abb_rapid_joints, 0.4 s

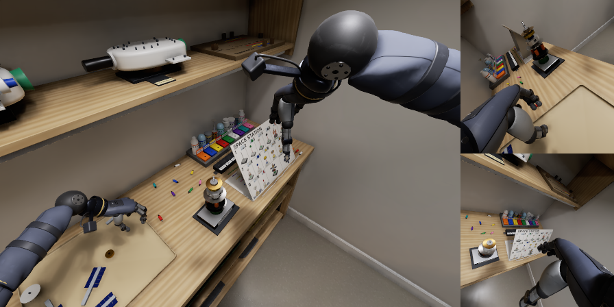R joints 106 42 -76 117 -104 97 -108, 492 -129 528, 0 0 -100, 100 0 0, 96, tips 15 -12 123, 21 106 124, 4 106 125, -13 107 122, -28 104 102. L joints 20 47 -23 79 83 -64 -52, 512 339 117, -8 -7 -99, -63 78 -1, 39, tips 15 -20 125, 24 -73 125, 6 -73 126, -10 -40 66, -21 -39 59. Torso joints 876. Base. Head -2 41. Camera 134 -3 776, 76 -3 -65, -3 -100 0
T_ROB_R: MoveAbsJ [105.6,42.2,-75.6,117.3,-104.2,96.7,-107.7], vmax, fine, tool0;
T_ROB_R: g_MoveTo 96.0;
T_ROB_R: Set_thumb [14.9,-12.0,123.1];
T_ROB_R: Set_index [21.1,105.7,124.2];
T_ROB_R: Set_middle [3.9,106.3,125.3];
T_ROB_R: Set_ring [-12.5,106.7,121.6];
T_ROB_R: Set_little [-28.1,104.4,102.2];
T_ROB_L: MoveAbsJ [19.8,47.3,-22.6,78.6,83.2,-64.3,-51.6], vmax, fine, tool0;
T_ROB_L: g_MoveTo 38.6;
T_ROB_L: Set_thumb [14.9,-19.9,124.7];
T_ROB_L: Set_index [23.9,-73.5,125.4];
T_ROB_L: Set_middle [6.1,-73.5,125.5];
T_ROB_L: Set_ring [-10.0,-40.0,66.0];
T_ROB_L: Set_little [-21.4,-39.1,59.5];
Set_torso [875.6];
Set_base [0.0,0.0,0.0];
Set_head [-2.0,40.7];

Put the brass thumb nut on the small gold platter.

T_ROB_L: MoveAbsJ [12.5,51.2,-17.9,73.5,90.1,-63.8,-70.3], vmax, fine, tool0;
T_ROB_L: g_MoveTo 38.9;
T_ROB_L: Set_thumb [15.0,-20.1,124.8];
T_ROB_L: Set_index [23.4,-73.4,125.4];
T_ROB_L: Set_middle [6.1,-73.6,125.6];
T_ROB_L: Set_ring [-9.5,-40.0,66.0];
T_ROB_L: Set_little [-21.2,-39.1,59.5];
Set_base [-0.2,0.0,0.0];
